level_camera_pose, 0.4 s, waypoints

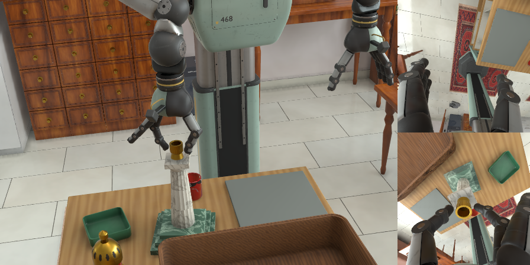R -89 591 1056, -1 100 1, -92 -1 39, 39, tips 0 -29 145, 23 102 129, 0 28 147, -23 102 129. L 379 550 1271, 0 100 0, -97 0 -23, 126, tips 0 76 145, 23 -74 147, 0 -74 147, -23 -74 147. Base. Camera 849, -3 47 88, 100 6 0
R478648514499600501408499539039t500500500i500500500m500500500r500500500 L595638568500600500403500477126t500500500i500500500m500500500r500500500 B500500500

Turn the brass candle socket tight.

R478648514500600501409500458039t500499500
